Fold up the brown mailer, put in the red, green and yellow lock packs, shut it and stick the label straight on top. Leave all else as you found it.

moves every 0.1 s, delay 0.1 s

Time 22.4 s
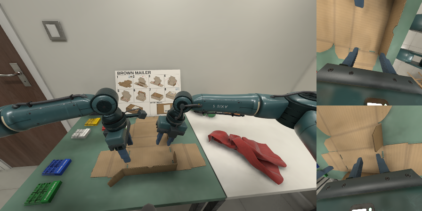C531 R506601331473596498596527510040e594541312 L474590315514599497510495401058e395544294

R499509480501500482500 L499497442495499508500e503491502
R498512482501500482500 L499503443495499507500e507494504
R499516489501500489500 L497520456497500505500e504504503
R500519496 L495536472498500503500
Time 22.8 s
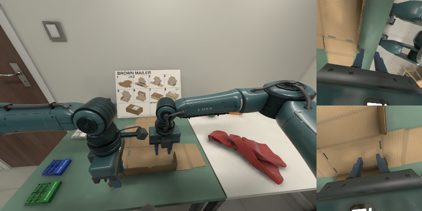C531 R506605323499600500599501511040e581535316 L473590292504600491511491401030e395539294

R501519500500500500500 L496533486498500502500
R499517501e498504501 L495520497499500500518
R499511500e497502501 L489508509502500497500
L482502519504500495519
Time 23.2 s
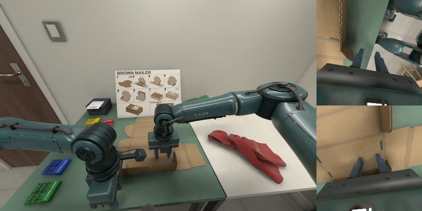C531 R506609323500600501599500510039e579536318 L470601287502600491511490401037e394545294

R500512500 L484498525505500493500
L491498527505500492500
L498499529506500491500
L504500528506499491500
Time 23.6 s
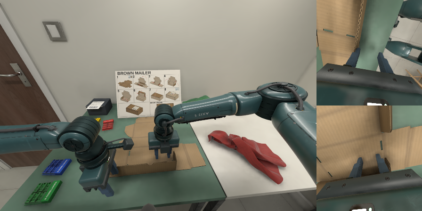C531 R506610323500600500599500510039e579537317 L465601297513599498511496401052e385546285

L511501525504499491500
L518501520502500491500
L523501512501500490500
L526502505501500490478
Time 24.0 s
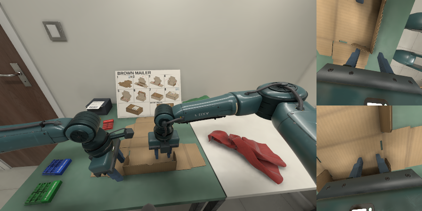C531 R506610323500600500599500510039e579537317 L471601307526596503511500401052e384549283

L524500502501500493500
L520499500501500497461e511499512
L514499501
L509500501
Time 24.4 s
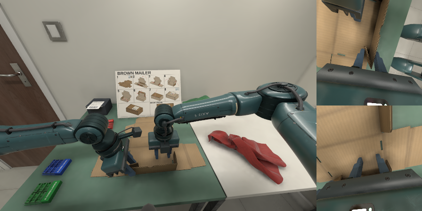C531 R506610323500600500599500510039e579537317 L480601307534594504511500401024e387551287

L505501501
L503501501
hold
hold
L500496503499500499521
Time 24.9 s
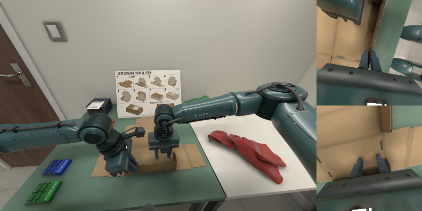C531 R506610323500600500599500510039e579537317 L482601307534594505511501401009e390551289

L497489505499500499540
L491478508500500500540
L486474510500498500534
L483482514497488501500
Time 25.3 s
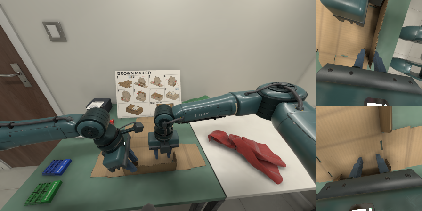C531 R506610323500600500599500510039e579537317 L480596309534594504511500401030e388549288

L481494517494477502500
L481500519492472503500
L482502519492471503500e499494498
L483503519493471503500e500492499
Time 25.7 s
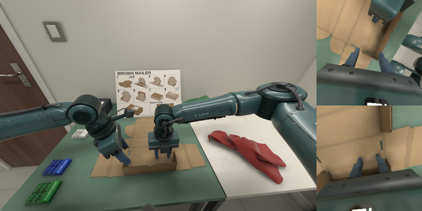C531 R506610323500600500599500510039e579537317 L472591315530595506539494408055e386546286

L484504519493471503500e500496500
L486506520493471503500
L489509521493471503500
L491512521493471503500
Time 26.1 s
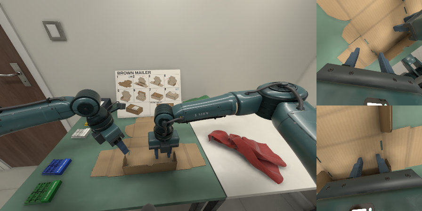C531 R506609323500600500599500510039e579536317 L466592323523597508574488434055e386544286

L493514521493471503500
L494515522493471503500
L495515522493471503500
L494515522493471503500e511500510
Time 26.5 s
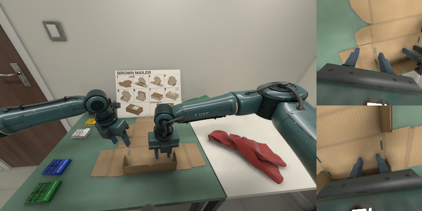C531 R506609323500600500599500510039e579537317 L463597332516599505596486474055e390545290

L494514520494473503500
L497508513496483502500
L499504505
hold
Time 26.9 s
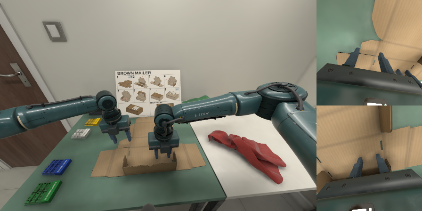C531 R506610323500600500599500510039e579537317 L461602340510599501599490511055e395546294

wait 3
L500501501
hold
L500502502
hold
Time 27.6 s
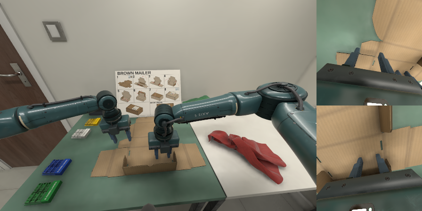C531 R506610323500600500599500510039e579537317 L461602340510599501599490511055e395546294

L500501501
hold
L499505500
L499512500
L499515500
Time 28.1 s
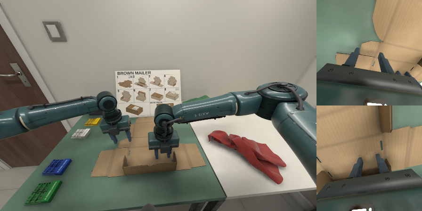C531 R506610323500600500599500510039e579537317 L460604340510599501599490511055e395546294

L500513500500501500500
L502509501
L505504501
L507503502
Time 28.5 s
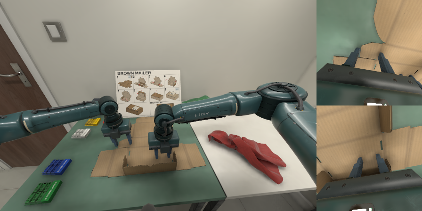C531 R506610323500600500599500510039e579537318 L461608340510600501599490510056e395549294

L508502502
L507498501
L507490501
L508484502
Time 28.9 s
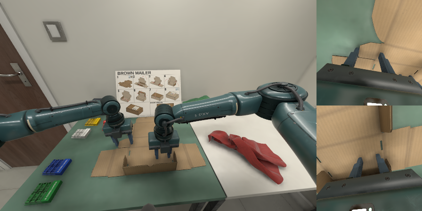C531 R506610323500600500599500510039e579537317 L462607340509600501599491511058e396548295

L510482502
L506488501
L498498500
L492509500
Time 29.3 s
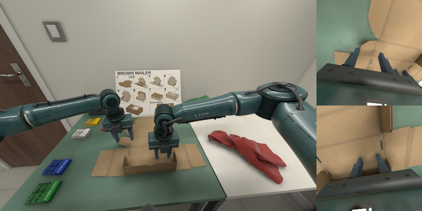C531 R506610323499600500599500510039e579537317 L463601340509600501599491510056e397546296

L492517500
L498516500500500497500
L506508501501500494500e495503496
L508499502501500490500
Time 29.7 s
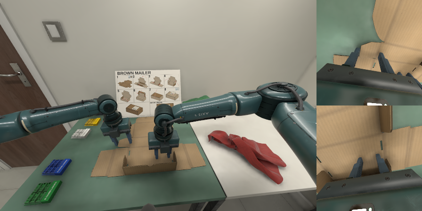C531 R506610323500600500599500510039e579537317 L461606340513599501599487510055e394549294

L507492502501500485500
L508487502502500481500
L510485502502500480500
L514485502502500481500
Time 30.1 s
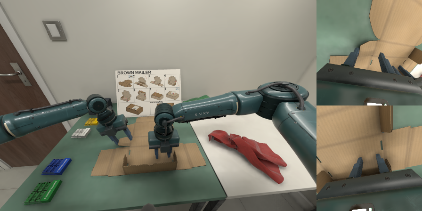C531 R506609323500600500600500510039e579536317 L463602340533594504594467510058e389550289

L516487502502500485500
L516489503501500491488
L516492503500500496500
L516496503500500498478
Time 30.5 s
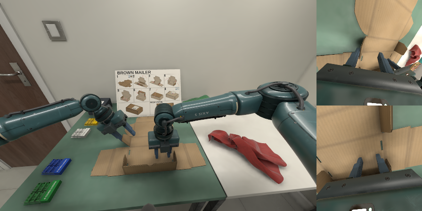C531 R506609323500600500600500510039e579536317 L469596341549587505586451509048e386552286

L516501503
L517507503500500500500
L518512503
L517514502e512502510
